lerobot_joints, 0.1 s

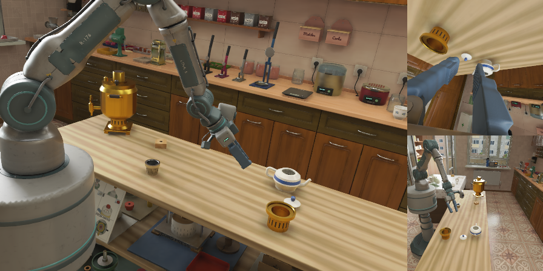R joints 42 37 118 36 -18 -22, 466 -455 159, 34 -56 -76, 85 52 0, 33. Torso joints 246. Base. Camera -547 -708 660, 86 34 -39, 40 -91 9
{"j1.pos": 42.1, "j2.pos": 37.2, "j3.pos": 118.0, "j4.pos": 36.2, "j5.pos": -18.5, "j6.pos": -22.3, "grip.pos": 37, "t1.pos": 246.2, "forward.pos": 0.0, "left.pos": 0.0, "turn_left.pos": 0.0}

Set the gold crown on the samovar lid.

{"j1.pos": 47.6, "j2.pos": 42.1, "j3.pos": 112.1, "j4.pos": 26.6, "j5.pos": -16.7, "j6.pos": -17.5, "grip.pos": 37, "t1.pos": 246.3, "forward.pos": 0.0, "left.pos": 0.0, "turn_left.pos": 0.0}
